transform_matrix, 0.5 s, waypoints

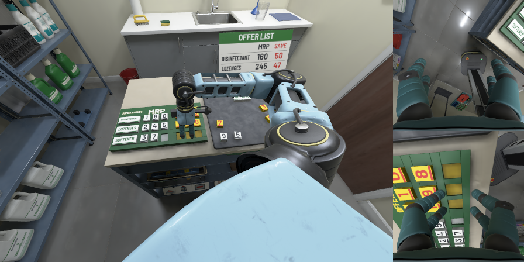R 386 -229 74, 1 0 -100, -81 59 -1, 46, tips 19 -31 131, 19 31 131, -19 31 131, -19 -31 131. L 472 273 277, 0 0 -100, 0 -100 0, 112, tips 19 66 131, 19 -66 131, -19 -66 131, -19 66 131. Base. Head -40 54. Camera 109 -47 527, 44 -37 -81, -64 -77 0
right matrix: -0.591 -0.806 0.012 0.386 -0.806 0.592 0.005 -0.229 -0.011 -0.007 -1.000 0.074; gripper: 0.046; thumb: 0.019 -0.031 0.131; index: 0.019 0.031 0.131; middle: -0.019 0.031 0.131; ring: -0.019 -0.031 0.131
left matrix: 1.000 0.000 -0.003 0.472 0.000 -1.000 -0.002 0.273 -0.003 0.002 -1.000 0.277; gripper: 0.112; thumb: 0.019 0.066 0.131; index: 0.019 -0.066 0.131; middle: -0.019 -0.066 0.131; ring: -0.019 0.066 0.131
base: 0.000 0.000 0.000
head: -0.698 0.948

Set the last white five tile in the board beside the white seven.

right matrix: -0.695 -0.719 0.000 0.254 -0.719 0.695 0.000 -0.398 0.000 0.000 -1.000 0.068; gripper: 0.047; index: 0.019 0.032 0.131
left matrix: 1.000 0.000 -0.003 0.472 0.000 -1.000 -0.001 0.272 -0.003 0.001 -1.000 0.277
